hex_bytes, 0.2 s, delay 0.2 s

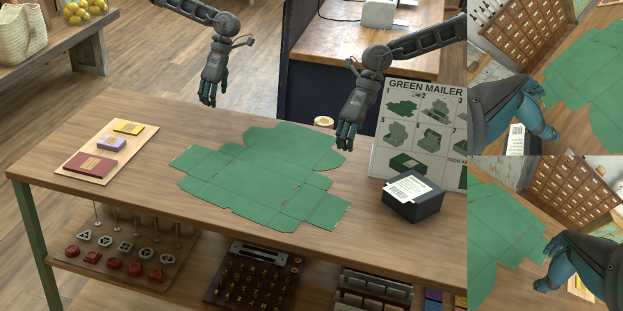R -42 768 1443, 4 99 16, -46 16 -88, 62, tips 15 9 125, 21 85 126, 4 86 125, -12 86 122. L 332 765 1214, 13 98 12, 61 -17 77, 83, tips 15 2 125, 21 -96 125, 4 -96 125, -12 -96 122. Base. Camera 1776, 1 57 82, 100 -1 0

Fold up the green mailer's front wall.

80982D8FA8008008005AC8008008008008008008008008008008008008097D58F4800800800215800800800800800800800800800800800800800800800
